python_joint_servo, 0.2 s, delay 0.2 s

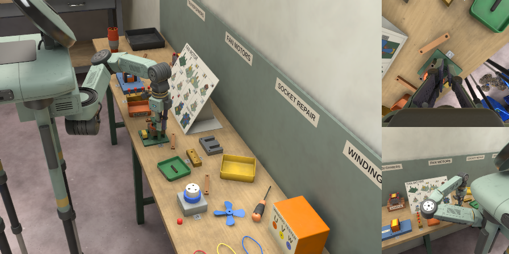R joints -72 98 65 135 66 102 160, 529 17 91, 0 0 -100, -74 -67 0, 7. Torso joints 619. Base. Camera 186 -1276 1037, 28 76 -58, 95 -32 3
arm.servo_j([-1.259, 1.703, 1.128, 2.364, 1.155, 1.774, 2.798])
arm.gripper.move(0.007)
torso.move(0.619)
base.move(0.000, 0.000, 0.000)

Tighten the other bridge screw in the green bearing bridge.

arm.gripper.move(0.023)
